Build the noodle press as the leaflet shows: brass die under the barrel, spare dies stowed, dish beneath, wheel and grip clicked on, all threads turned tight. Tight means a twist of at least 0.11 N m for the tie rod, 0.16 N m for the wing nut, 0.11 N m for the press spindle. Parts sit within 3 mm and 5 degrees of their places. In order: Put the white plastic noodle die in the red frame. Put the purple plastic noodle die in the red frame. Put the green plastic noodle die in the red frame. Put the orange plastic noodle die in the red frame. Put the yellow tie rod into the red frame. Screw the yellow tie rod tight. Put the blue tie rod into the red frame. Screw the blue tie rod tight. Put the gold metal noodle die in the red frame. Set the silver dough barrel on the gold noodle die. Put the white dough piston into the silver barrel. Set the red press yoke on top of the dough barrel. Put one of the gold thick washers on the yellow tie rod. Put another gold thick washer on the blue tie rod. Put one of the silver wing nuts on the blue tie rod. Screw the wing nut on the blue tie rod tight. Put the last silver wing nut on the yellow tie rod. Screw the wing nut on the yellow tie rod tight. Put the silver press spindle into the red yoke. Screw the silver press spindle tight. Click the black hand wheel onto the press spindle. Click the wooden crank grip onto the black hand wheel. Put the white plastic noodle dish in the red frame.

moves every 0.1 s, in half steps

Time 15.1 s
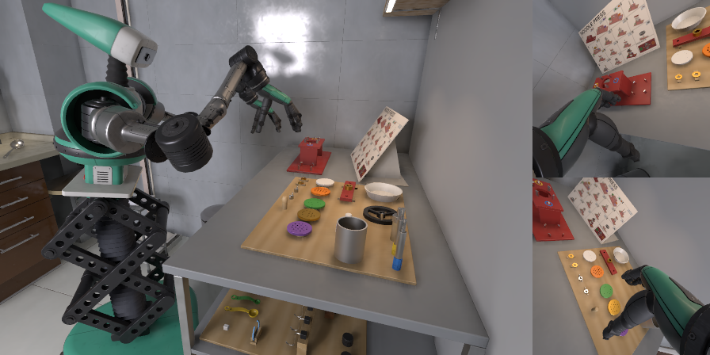C520 R509543479500600500597500525096t515488623i521606624m504606625r487607622l472604602e459536403 L499564576500600500403500474096t515512623i521394624m504394625r487393622l472396602e411562600

hold
R500496500 L500498500
Re505506504 L500496500e507506501
Re510514506 Le513514503
R498500499e514522509 L498498499e519522503
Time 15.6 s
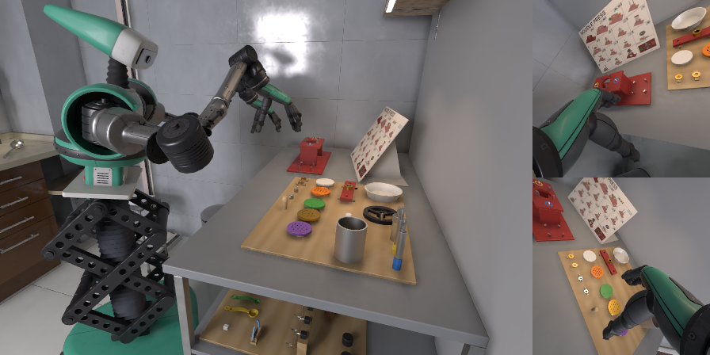C520 R509543479500600500597500525096t515488623i521606624m504606625r487607622l472604602e460537404 L499564576500600500403499474096t515512623i521394624m504394625r487393622l472396602e412564600

Re517524511 L500496500e522522502
Re520526514 Le526524503
Re521526515 Le527526505
R500498500e521524515 Le526526503
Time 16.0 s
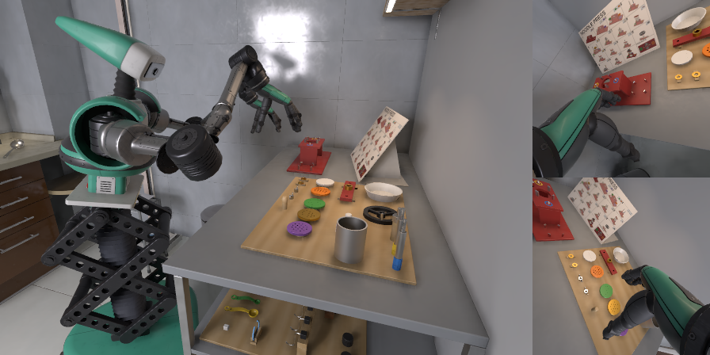C520 R509543479500600500597500525096t515488623i521606624m504606625r487607622l472604602e463543406 L499564576500600500403499474096t515512623i521394624m504394625r487393622l472396602e417569601

R500498500e518520513 L500498500e523522501
Re515518510 L500500500e517518501
R497500500 Le512512502
R499500502
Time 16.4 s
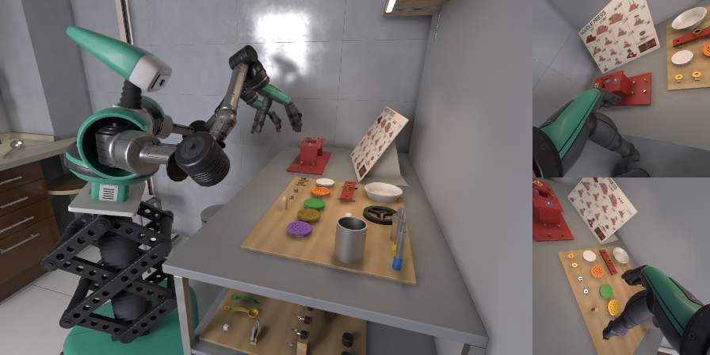C520 R509543479500600500597500525096t515488623i521606624m504606625r487607622l472604602e467547409 L499564576500600500403500474096t515512623i521394624m504394625r487393622l472396602e421573601

hold
hold
hold
hold
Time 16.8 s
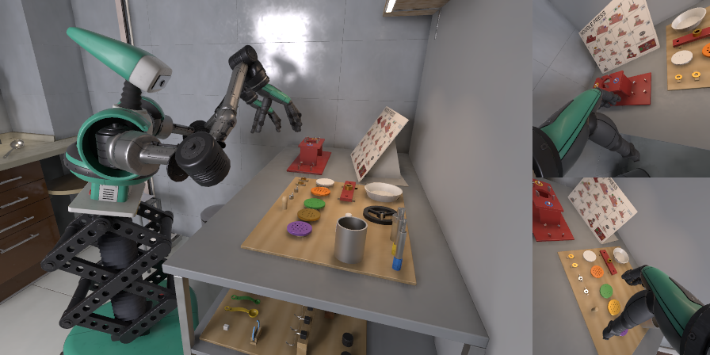C520 R509543479500600500597500525096t515488623i521606624m504606625r487607622l472604602e467547409 L499564576500600500403500474096t515512623i521394624m504394625r487393622l472396602e421572601

hold
Lr500502500
Li501500500m501500500r500520501l501508504
Li502500500r501551487l503537506
Li502500500m502500500r502561457l507560486
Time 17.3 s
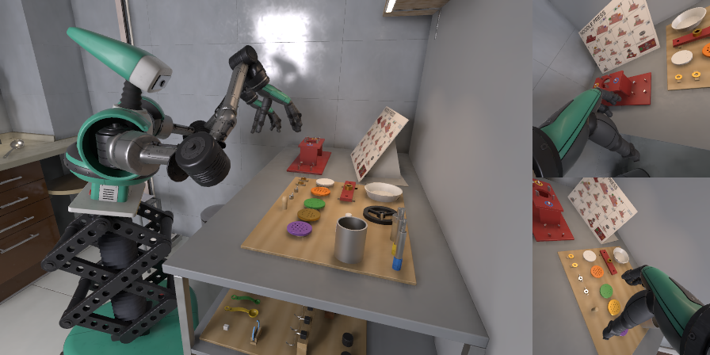C520 R509543479500600500597500525096t515488623i521606624m504606625r487607622l472604602e467547409 L499564576500600500403500474096t515512623i523395624m505394625r488435615l473424609e421572601

Lr502539448l506551460
Lr502513465l507523456
Lr501501486l501504476
Lr500500495l500500492
